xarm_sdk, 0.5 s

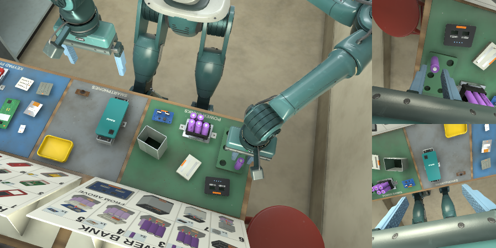R 406 -94 252, 0 0 -100, 0 -100 0, 110. L 469 297 73, 0 0 -100, 0 -100 0, 30. Base. Camera 774 196 815, -44 -8 -90, -26 97 4
right.set_servo_cartesian([405.8, -94.3, 251.8, 180.0, 0.0, 0.0])
right.set_gripper_position(850)
left.set_servo_cartesian([468.8, 296.6, 73.1, -180.0, -0.1, -0.1])
left.set_gripper_position(233)
base.move(0.0, 0.0, 0.0)

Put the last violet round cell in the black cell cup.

right.set_servo_cartesian([405.7, -94.3, 251.8, 180.0, 0.0, 0.0])
left.set_servo_cartesian([468.7, 296.7, 63.6, -180.0, -0.2, -0.1])
left.set_gripper_position(78)
base.move(-0.2, 0.2, 0.0)
